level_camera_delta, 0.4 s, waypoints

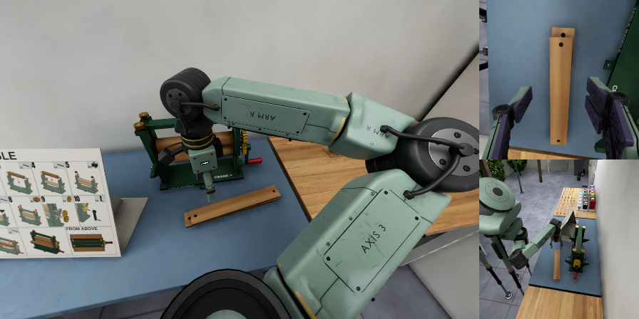R -85 358 283, 0 100 0, -36 0 93, 70. Base. Camera 513, 0 68 73, 100 0 0

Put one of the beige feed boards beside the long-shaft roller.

R574594530500499500500 B500500500
